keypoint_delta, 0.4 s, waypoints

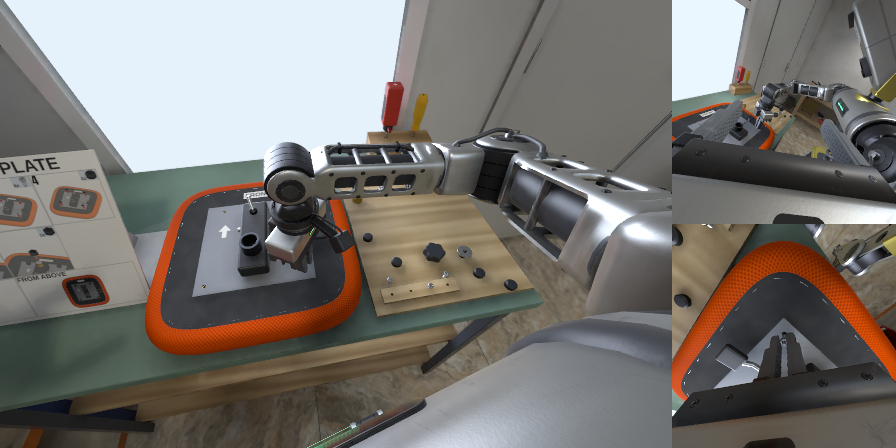R -60 418 258, 0 100 0, -39 0 -92, 9. L -346 98 42, 83 7 55, 55 -17 -82, 110. Base. Head -21 50. Camera 514, 0 77 64, 100 0 0

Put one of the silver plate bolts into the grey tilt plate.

R501514500496500492503500508 L500500500 B500500500
